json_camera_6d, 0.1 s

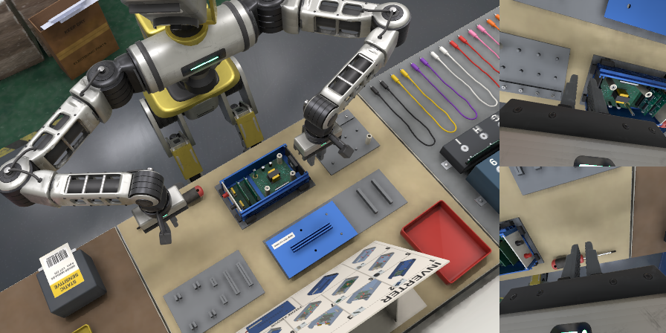R -192 139 1112, 7 46 89, -85 50 -19, 11. L 172 -22 1206, 7 47 88, -85 49 -20, 19. Base. Camera 1155, -7 -46 -89
{"right": {"position": [-0.192, 0.139, 1.112], "rotation": [0.526, 0.738, -0.423, -0.848, 0.496, -0.189], "gripper": 0.011}, "left": {"position": [0.172, -0.022, 1.206], "rotation": [0.527, 0.732, -0.432, -0.847, 0.493, -0.199], "gripper": 0.019}, "base": [0.000, 0.000, 0.000]}

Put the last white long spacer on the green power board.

{"right": {"position": [-0.192, 0.139, 1.112], "rotation": [0.526, 0.737, -0.424, -0.848, 0.495, -0.190], "gripper": 0.011}, "left": {"position": [0.215, -0.045, 1.216], "rotation": [0.527, 0.733, -0.430, -0.847, 0.495, -0.195], "gripper": 0.019}, "base": [0.000, 0.000, 0.000]}
